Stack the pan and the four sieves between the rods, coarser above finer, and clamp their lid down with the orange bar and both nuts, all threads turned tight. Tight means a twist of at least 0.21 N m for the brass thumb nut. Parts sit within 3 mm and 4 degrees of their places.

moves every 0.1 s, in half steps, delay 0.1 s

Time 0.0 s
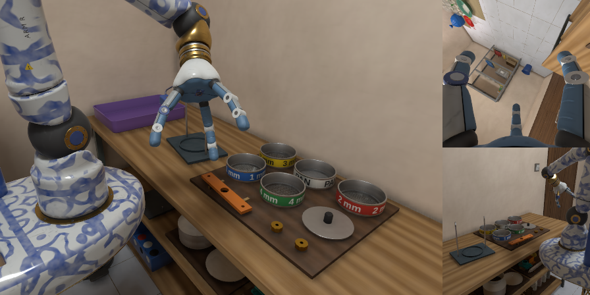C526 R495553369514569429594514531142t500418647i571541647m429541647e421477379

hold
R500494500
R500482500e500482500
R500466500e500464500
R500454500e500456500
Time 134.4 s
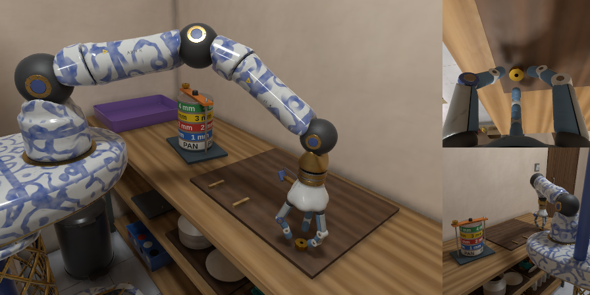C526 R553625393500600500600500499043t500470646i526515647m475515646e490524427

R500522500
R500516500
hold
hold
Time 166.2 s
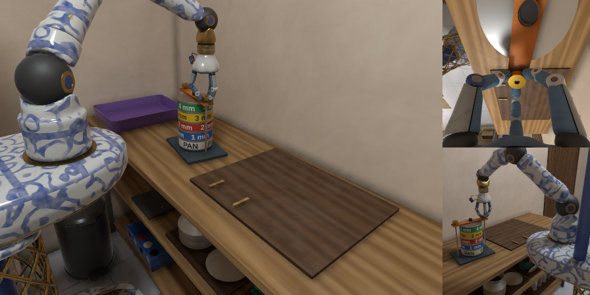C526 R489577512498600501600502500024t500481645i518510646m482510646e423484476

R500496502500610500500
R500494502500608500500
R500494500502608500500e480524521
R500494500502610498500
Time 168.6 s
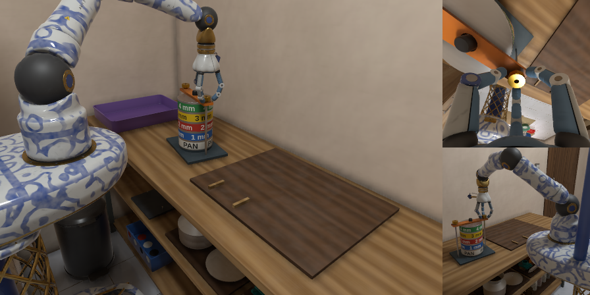C526 R489577512499600501568501426039t500473647i524513647m476514647e418490482

R502500500500384500500e518480480
R500498500500386500500
R500500498500386500500
R502500498500384500500
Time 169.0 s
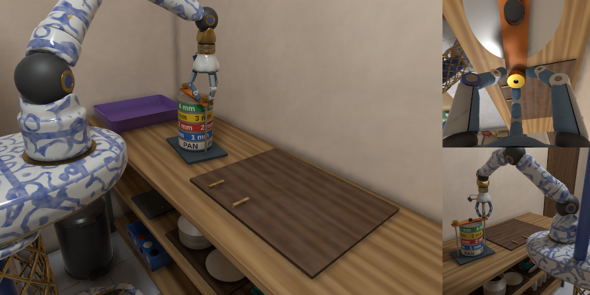C526 R489576512499600501600501504039t500473647i524513647m476514647e423485477

R502500500498384500500e520486479
R500500500498386500500
R500500500500386500500
R500500498500386500500e518488480
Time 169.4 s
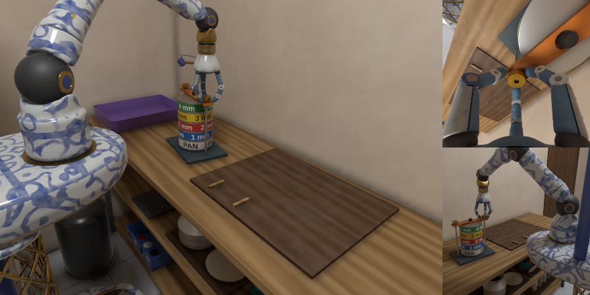C526 R490577512499600501561500579039t500473647i524513647m476514647e427481472

R500500498500384500500t500501500i498499500m502499500
R500500500500384500500t500505500i495497500m505497500
R502498500500386500500
R500500498500420500500t500505500i495497500m505497500
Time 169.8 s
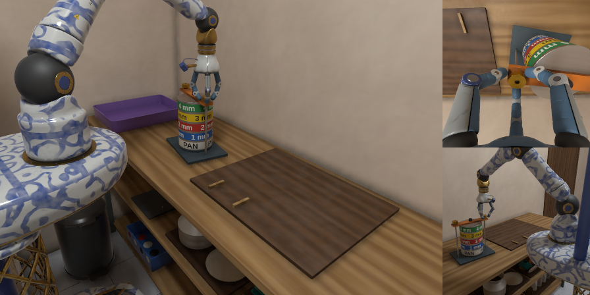C526 R490576511499600501479499598033t500475647i522512647m479513647e432479467

R498500500500466500500t500505500i499500499m504497499
Rt500503499i494497498m505497498
Rt500508496i487492493m513493493
R500500498500504500500t500513493i479487488m520489488
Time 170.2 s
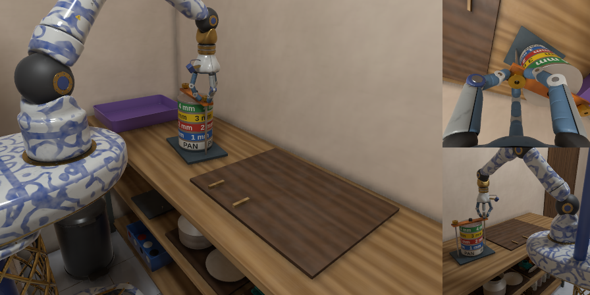C526 R489576512499600501454498589027t500480646i520512647m481511647e434478465

R500498498500536500500t500515492i477486486m523487486e488504511
R500498498500580500500t500515492i477486486m523487486
R500496498500608500500m523486486
R499496496500616500500t500515492m522486486
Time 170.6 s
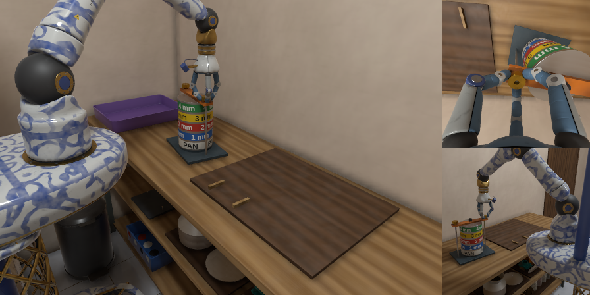C526 R489577512499600501492499600024t500481645i519511646m483511646e432479467

R500496498500616500500i476487486
R498496498500616500500m521485486e474514524
R498496498500616500500
R498496498500616500500
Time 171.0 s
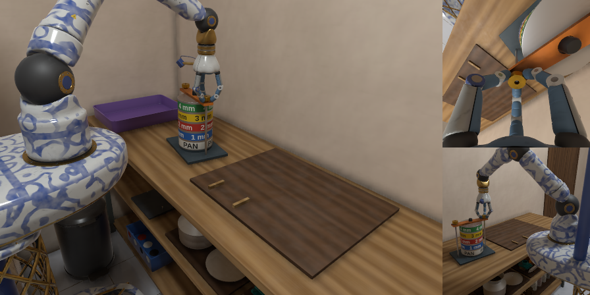C526 R489577511499600501571501570024t500481645i518511646m483511646e428481471

R498496498500614500500
R498494498500614500500e475518526
R498494500502616500500
R498494500502616500500
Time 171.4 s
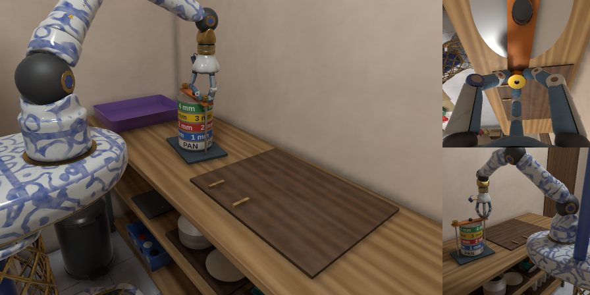C526 R489577512498600501600502491024t500481645i518511646m483511646e423485476

R498494500500614500500
R498494500500614500500e479526525
R498494500500614500500
R498494502500616500500
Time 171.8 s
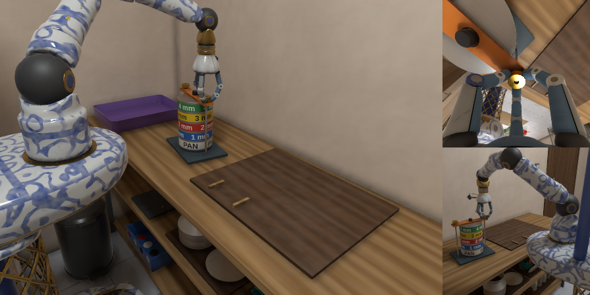C526 R489577512498600501558502419024t500481645i518510646m483510646e419490481

R498494502500616500500
R498494502500616498500t500514493i478489488m519486488e482528520
R498494500502614498500t500507497i490495495m509493495
R500494500502612500500t500499500i499500500m499500500e486528519
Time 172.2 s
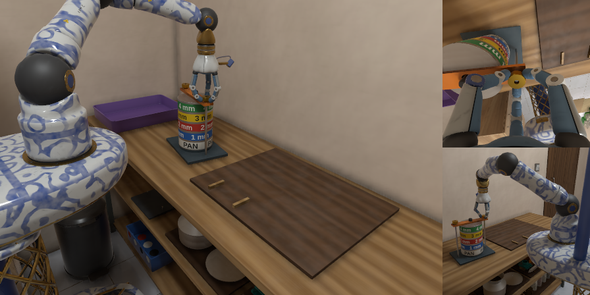C526 R489577512499600500475500403024t500481645i519510646m483511646e415496486

R500494500500582500500t500499500i500501500
R500496500500536500500t500499500i501501500m498500500
Rt500498500i501502500m498500500
Rt500497500i502502499m496502500
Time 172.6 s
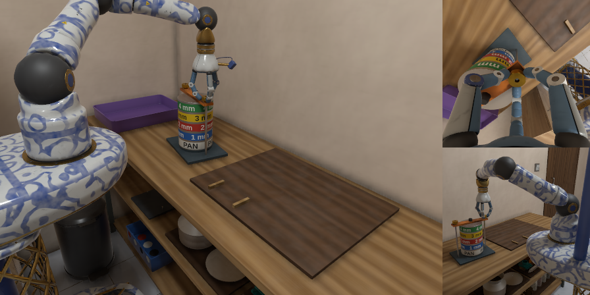C526 R489577512499600501433500425029t500478646i521511647m482511646e413500489

R500500500t500497499
Rt500498500m497502500
Rt500498500i502501500m498501500
Rt500498501m498501500
hold
